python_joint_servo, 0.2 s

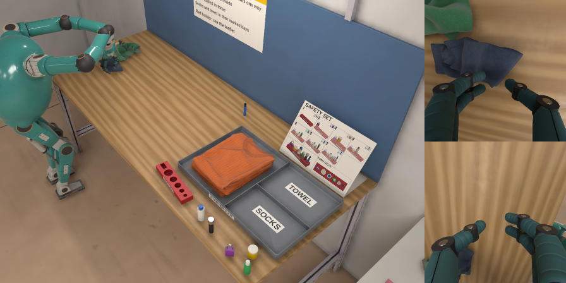R joints 109 92 -76 115 -72 90 40, 431 -303 178, -1 1 -100, -99 -16 0, 30, tips 0 -24 146, 12 23 147, -12 23 147. L joints 114 14 -78 52 -90 95 -29, 551 -61 80, 0 15 -99, -1 -99 -15, 30, tips 0 24 146, 12 -23 147, -12 -23 147. Torso joints 427. Base. Camera -392 -2304 1488, 46 57 -68, 78 -63 -1
right.servo_j([1.909, 1.601, -1.327, 2.015, -1.265, 1.570, 0.691])
right.gripper.move(0.030)
right.move_thumb(0.000, -0.024, 0.146)
right.move_index(0.012, 0.023, 0.147)
right.move_middle(-0.012, 0.023, 0.147)
left.servo_j([1.987, 0.248, -1.366, 0.902, -1.571, 1.656, -0.510])
left.gripper.move(0.030)
left.move_thumb(0.000, 0.024, 0.146)
left.move_index(0.012, -0.023, 0.147)
left.move_middle(-0.012, -0.023, 0.147)
torso.move(0.427)
base.move(0.000, 0.000, 0.000)

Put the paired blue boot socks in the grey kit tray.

right.servo_j([1.909, 1.601, -1.327, 2.015, -1.265, 1.570, 0.690])
left.servo_j([1.988, 0.237, -1.369, 0.888, -1.577, 1.649, -0.565])
left.move_middle(-0.012, -0.024, 0.147)
